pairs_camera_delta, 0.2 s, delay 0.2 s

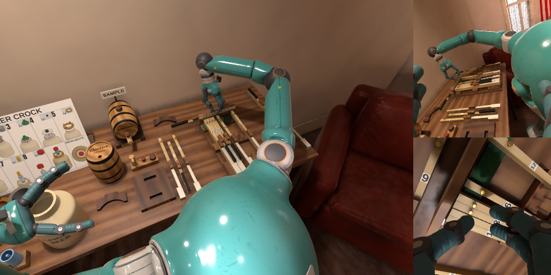R 39 -134 1122, 20 75 64, 82 22 -52, 17, tips 0 -18 146, 12 17 147, -12 16 146. L -304 133 549, 82 -39 43, 52 82 -25, 126, tips 0 75 145, 12 -74 147, -12 -74 147. Base. Camera 893, 0 -66 -75

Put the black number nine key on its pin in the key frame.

R: position x=-72 y=-26 z=+34 rotation rx=-2.4 ry=+19.3 rz=+17.3 grip=+1 thumb thumb_x=+0 thumb_y=+1 thumb_z=+0 index index_x=+0 index_y=+0 index_z=+0 middle middle_x=+0 middle_y=+0 middle_z=+0 | L: position x=+0 y=+0 z=+0 | base forward=+0 left=+0 turn_left=+0.0
